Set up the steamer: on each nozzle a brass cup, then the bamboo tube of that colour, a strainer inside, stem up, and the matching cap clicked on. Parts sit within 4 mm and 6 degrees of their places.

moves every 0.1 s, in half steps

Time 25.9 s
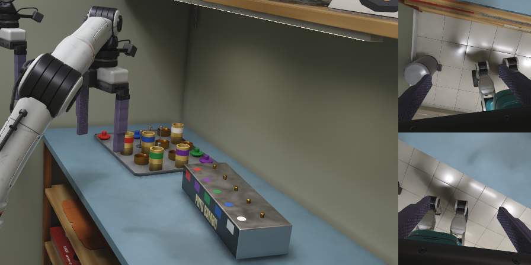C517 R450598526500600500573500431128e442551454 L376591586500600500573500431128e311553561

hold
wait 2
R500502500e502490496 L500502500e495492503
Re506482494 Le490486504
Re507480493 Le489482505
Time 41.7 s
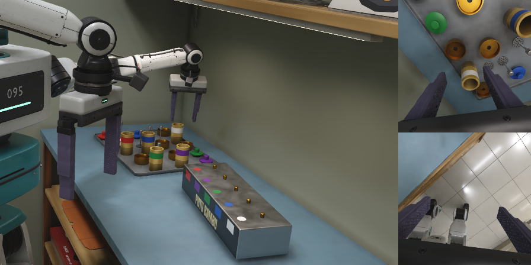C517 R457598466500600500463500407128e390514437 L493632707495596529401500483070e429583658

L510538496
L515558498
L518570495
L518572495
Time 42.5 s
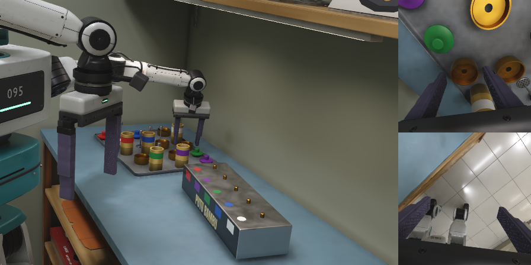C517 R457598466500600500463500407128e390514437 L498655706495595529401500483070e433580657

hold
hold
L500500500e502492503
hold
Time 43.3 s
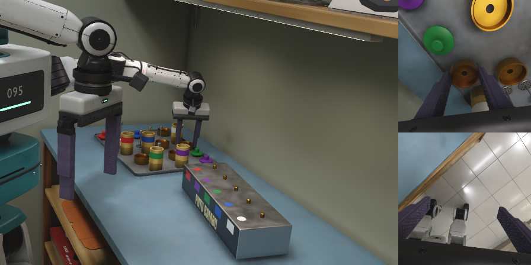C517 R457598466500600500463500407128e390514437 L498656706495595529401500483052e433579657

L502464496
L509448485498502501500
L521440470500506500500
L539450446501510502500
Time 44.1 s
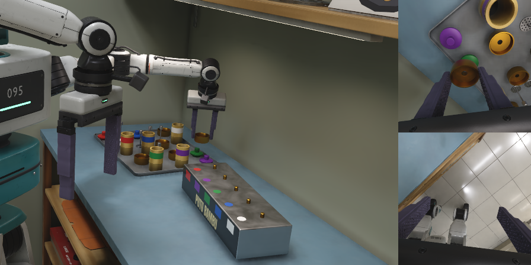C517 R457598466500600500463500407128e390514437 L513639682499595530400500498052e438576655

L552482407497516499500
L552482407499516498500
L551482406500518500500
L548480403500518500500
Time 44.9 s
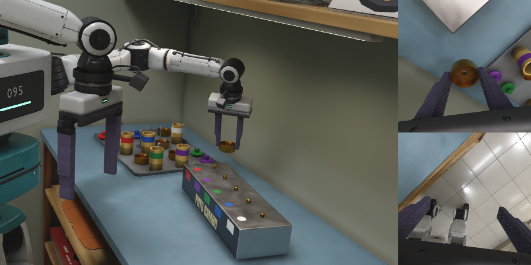C517 R457598466500600500463500407128e390514437 L533631640507596528403500523052e455567643

L538486400500516500500
L534490398500516500500e541478453
L532492397500518500500e539476449
L530492398499518498500
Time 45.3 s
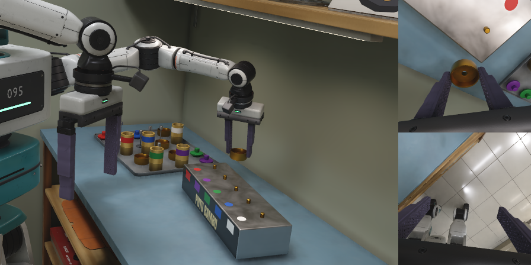C517 R457598466500600500463500407128e390514437 L540629617510595528407500536052e464562632

L529494396499518498500
L526494396500516500500
L523494395500516500500
L521494394500518500500
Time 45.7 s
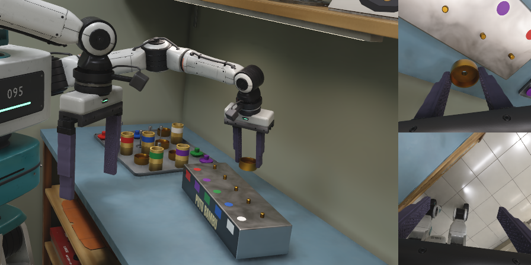C517 R457598466500600500463500407128e390514437 L545628594514595527412500547052e472560619

L519494393500518500500e528492432
L517494392499518498500e525490432
L515494393499516498500e521494429
L512492393500516500500e517498425
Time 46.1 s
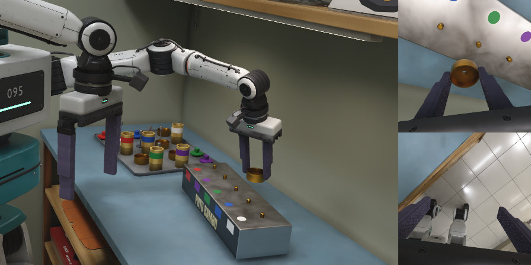C517 R457598466500600500463500407128e390514437 L548627571517595524419500558052e477559604

L510492392500518500500e514498422
L507494391500518500500e509500421
L506494394499516498500e508506419
L503500401499514498500e505508419
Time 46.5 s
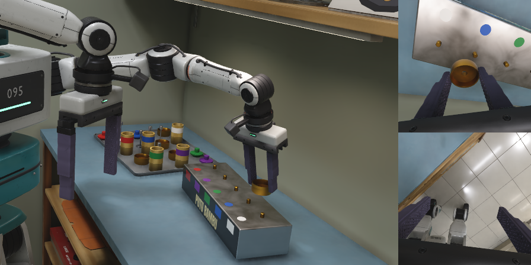C517 R457598466500600500463500407128e390514437 L549626547520595522427500568052e480560585

L501508409500514500500e497510424
L502514432500512500500
L501518457
L500512481499502498500
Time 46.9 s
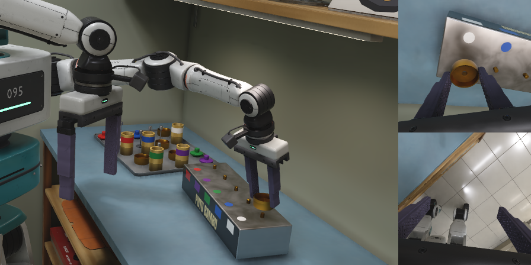C517 R457598466500600500463500407128e390514437 L549629534521595521431500573052e479563572

L500504496
hold
hold
L500500500
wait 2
L498500501
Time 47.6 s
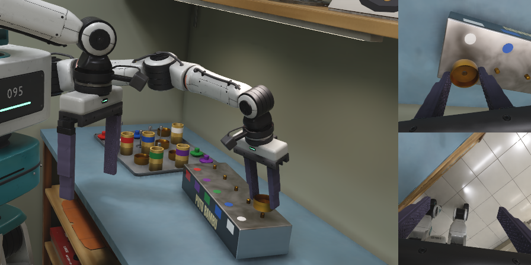C517 R457598466500600500463500407128e390514437 L549630534522595520431500573052e479563572

hold
hold
hold
L501506497
L500512496
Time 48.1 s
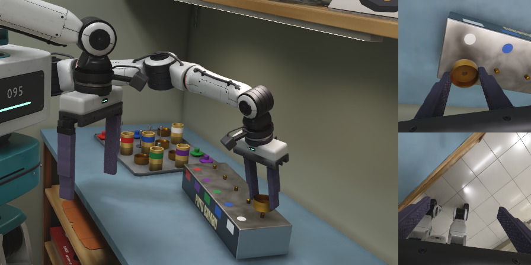C517 R457598466500600500463500407128e390514437 L549630534522595520431500573052e479563572

L501518497
L502520499
L500520500
L499516498
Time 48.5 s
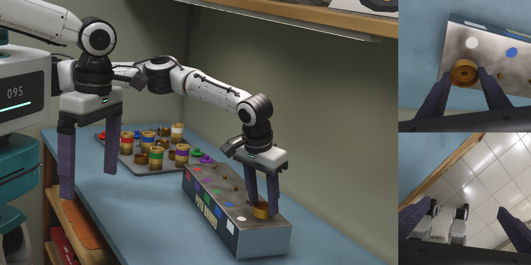C517 R457598466500600500463500407128e390514437 L549634534522595520431500573052e480565571

L500510500
hold
hold
L500500500500502500513
hold
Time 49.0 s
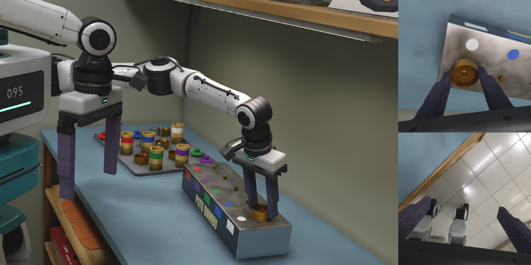C517 R457598466500600500463500407128e390514437 L549636534522595520432500573052e480566572

hold
hold
hold
hold
L498490501
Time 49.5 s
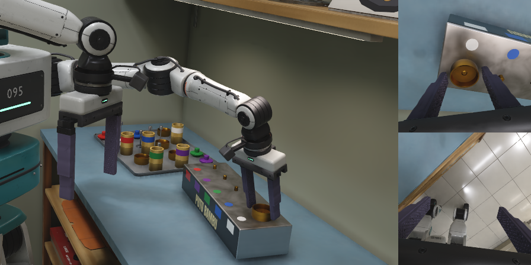C517 R457598466500600500463500407128e390514437 L549636534522595520432500573065e480566572

L499474503
L497460514500498500500
L492456529
L487462554500498500496
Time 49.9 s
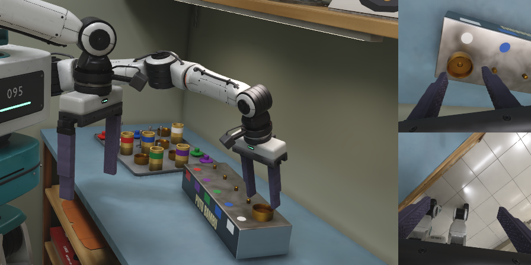C517 R457598466500600500463500407128e390514437 L548628537522595520431500573065e480562576

L479476582500496500500e497468592
L474490597498494501500
L471500604499494503500
L471506606501494502500
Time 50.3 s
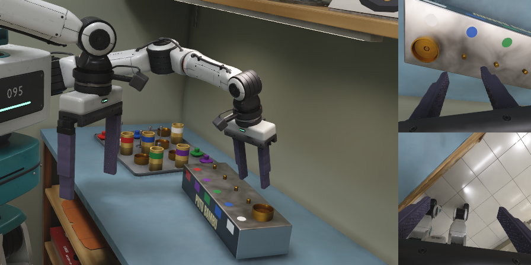C517 R457598466500600500463500407128e390514437 L543625557521595521429501570061e478557598

L471506604501494502500
L471506604501494502500e467500590
L469506605501494502500e462502586
L468508603501494502500e459508581
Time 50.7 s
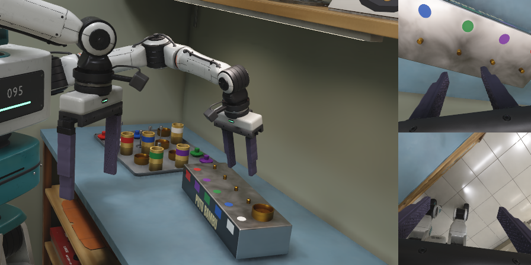C517 R457598466500600500463500407128e390514437 L537626580521595522426501567061e471558619

L468508603501494502500
L468506603501494502500
L468506606501494502500
L467506604500494500500
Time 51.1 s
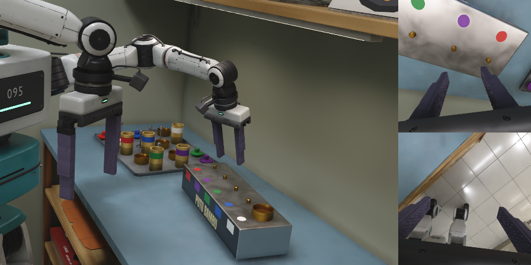C517 R457598466500600500463500407128e390514437 L531628602519596523423500564061e461562636

L466506602500494500500
L466506602
L467506604501494502500
L466506602501494502500
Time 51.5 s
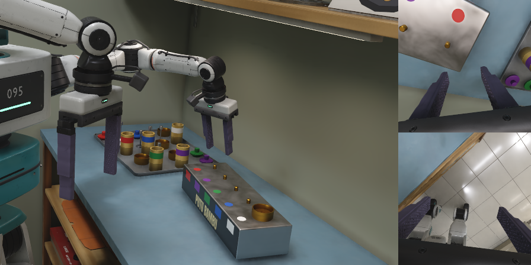C517 R457598466500600500463500407128e390514437 L523629625518596523421501561061e447570649

L466506602501494502500
L466506602502494499500
L466506602502494499500
L463506602501494502500
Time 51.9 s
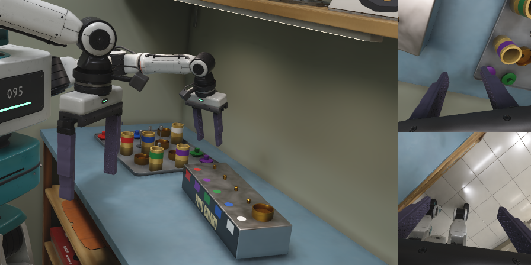C517 R457598466500600500463500407128e390514437 L516631648518596524418501558061e434577656

L463506602501494502500e452536514
L463508602500494500500
L463506599502494499500
L462506600503494501500
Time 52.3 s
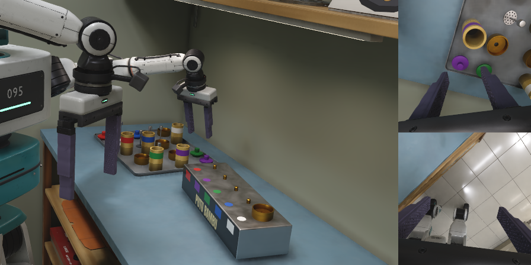C517 R457598466500600500463500407128e390514437 L508632670516596524416501554061e424584659

L462506600501494502500
L461506603500494500500
L460506601502496499500e478514502
L459506600503494501500e486514500
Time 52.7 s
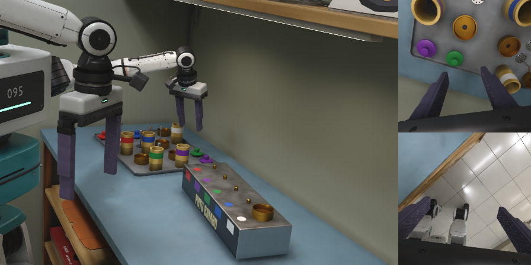C517 R457598466500600500463500407128e390514437 L500633692515596525414500551061e419587660

L462506600503494501500e497508499
L462506597502494499500
L464504592502496499500
L468502577503496501500
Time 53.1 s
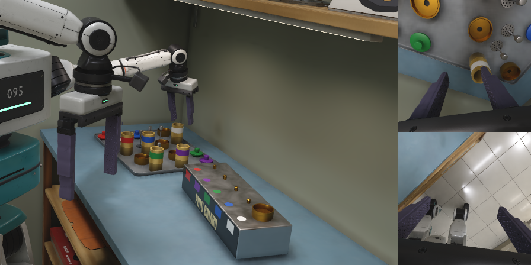C517 R457598466500600500463500407128e390514437 L492635714514596525412501548061e419588660

L479502556
L488500534
L495500515502498499500
hold
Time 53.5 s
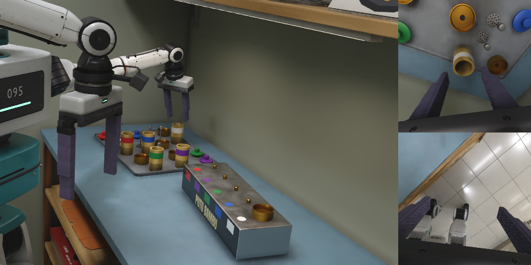C517 R457598466500600500463500407128e390514437 L488635722514596526411500546061e420586660

L500500500
hold
L500506500
L500520500
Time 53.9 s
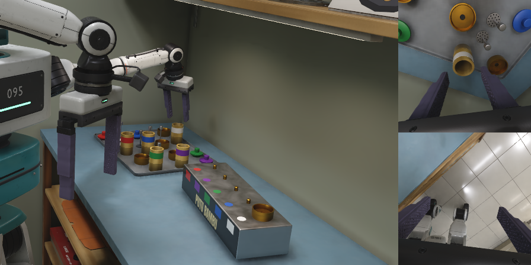C517 R457598466500600500463500407128e390514437 L488636722514595526411500546061e420586660

L503536501
L503544501
L500542500
L498532501
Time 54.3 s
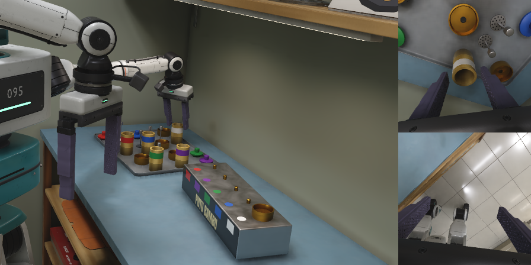C517 R457598466500600500463500407128e390514437 L489644722514595527411500546061e419587660

L500518500500500500473
L500508500
hold
hold
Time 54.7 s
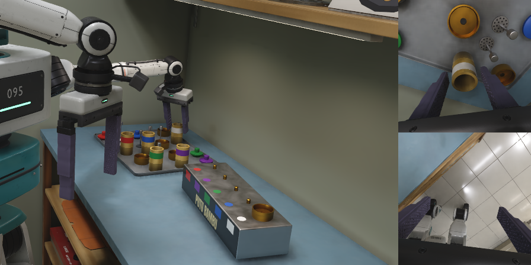C517 R457598466500600500463500407128e390514437 L489647722514595527411500546054e419588660

L500500500
hold
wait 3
L500482500
L501464494
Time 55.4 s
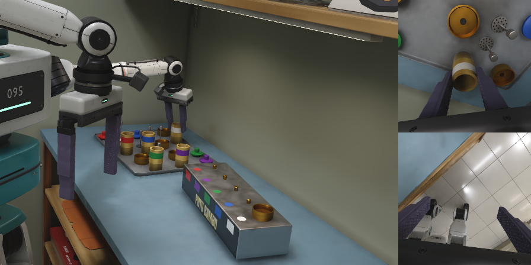C517 R457598466500600500463500407128e390514437 L489645722514595526411500546044e419587660

L507452481500502500500
L512450464500504500500e498502501
L521456437500506500500e496512500
L529466415500506500500
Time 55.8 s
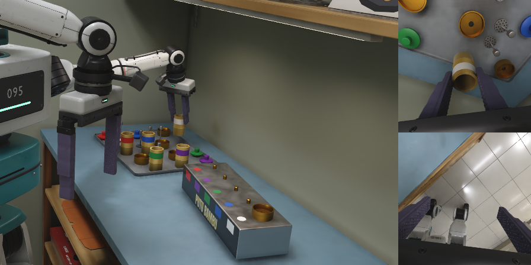C517 R457598466500600500463500407128e390514437 L491635714515595526412500548044e418588660

L533468403498508501500
L534470400498508501500
L534470398498508501500
L534470398498510501500
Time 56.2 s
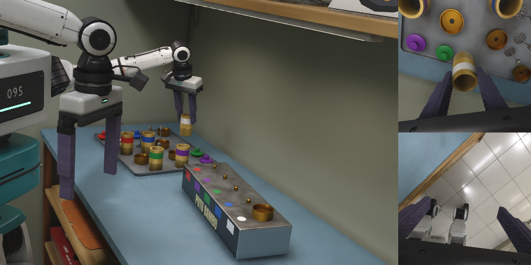C517 R457598466500600500463500407128e390514437 L498628693516595526415500553044e417588660

L536470396498510501500
L536474396498508501500
L535482395497508499500e536486494
L535488395497510499500
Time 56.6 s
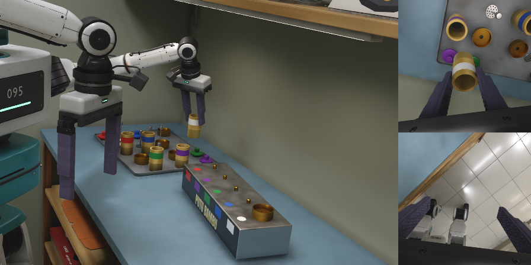C517 R457598466500600500463500407128e390514437 L505623670517595525419500558044e423584659

L536490396497510499500
L536492396498510501500
L537492394500510500500
L537492394500508500500
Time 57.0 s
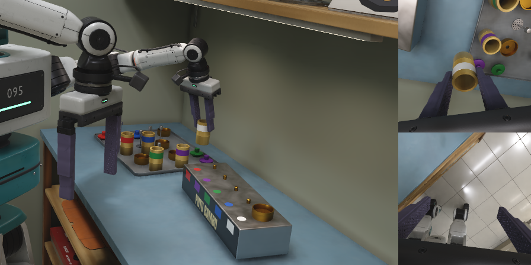C517 R457598466500600500463500407128e390514437 L513621647519595523423499564044e433578657

L535492395497508499500
L536492396497510499500
L536492396499510498500
L535492395500510500500
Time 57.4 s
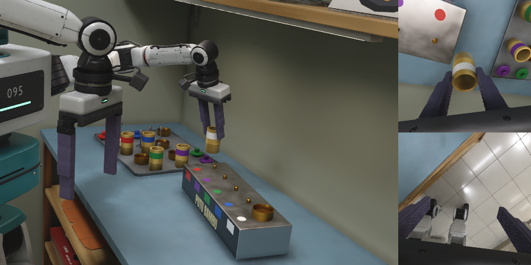C517 R457598466500600500463500407128e390514437 L520619624521595522428500569044e445570650

L535492395498510501500e560458452
L536492396500508500500e558458446
L536490396499508498500e558462439
L535492395499510498500
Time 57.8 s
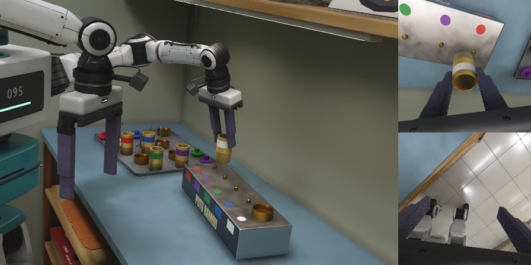C517 R457598466500600500463500407128e390514437 L528617601521595521432499574044e458561638

L536492396499510498500
L536494396499508498500
L535494395500508500500
L535492395500510500500
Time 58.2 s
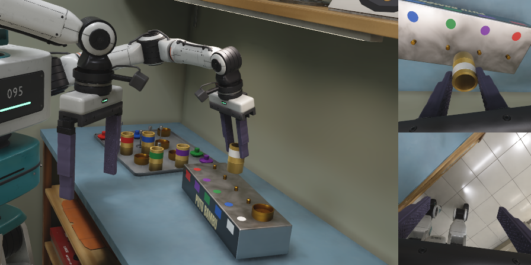C517 R457598466500600500463500407128e390514437 L535616578523595519437499578044e470556621

L535492395499510498500e537484413
L536492396499510498500e530486410
L536492396499510498500e526492403
L534494398499508498500
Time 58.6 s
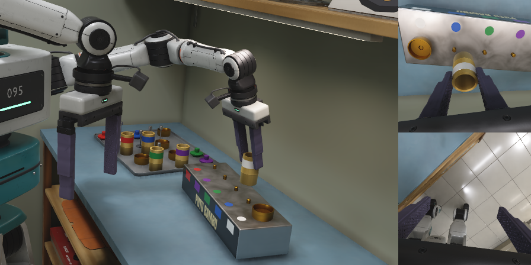C517 R457598466500600500463500407128e390514437 L542614555524596517443499582044e477554600

L532498401499508498500
L530506410499508498500
L525514435499506498500
L516518459499504498500
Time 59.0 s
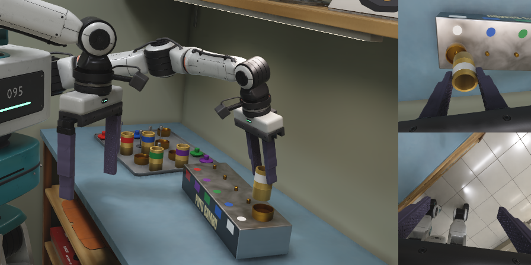C517 R457598466500600500463500407128e390514437 L548616536525596516447500585044e479556579

L507514481
hold
hold
hold
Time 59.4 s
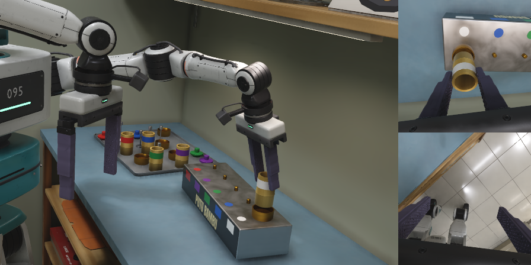C517 R457598466500600500463500407128e390514437 L549618534525596515448500586044e479558577

L500506500
L500512500
L501518502
L501520502
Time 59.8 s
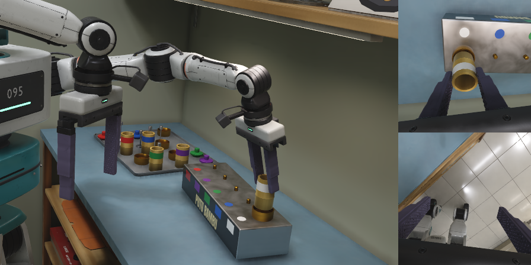C517 R457598466500600500463500407128e390514437 L549620534525596515448500586044e479559577

L500520500
L500518500
hold
hold
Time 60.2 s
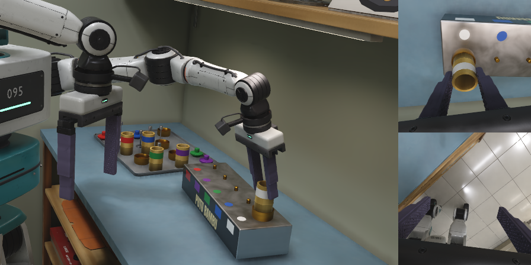C517 R457598466500600500463500407128e390514437 L549624534525596515448500585044e480561578

L500500500
hold
L500500500500500500512
hold
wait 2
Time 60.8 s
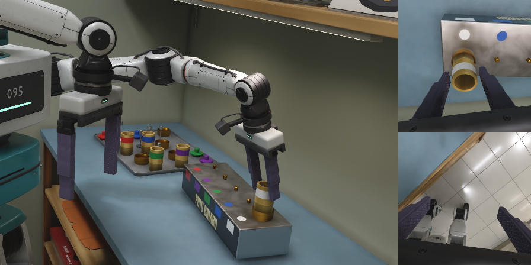C517 R457598466500600500463500407128e390514437 L549623534525596515448500585056e480561578

L500498500
L500482500
L498464501
L497448507e494470499
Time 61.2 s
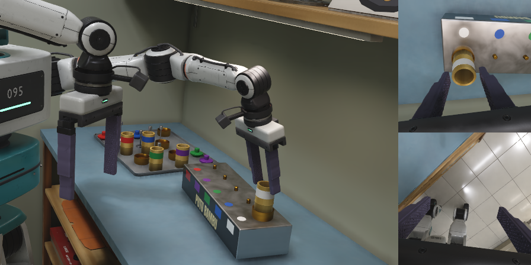C517 R457598466500600500463500407128e390514437 L549618534525596515448500586056e479559577

L494442520502498499472
L483454548502496499500
L475472573502494499500
L468494591501492497500
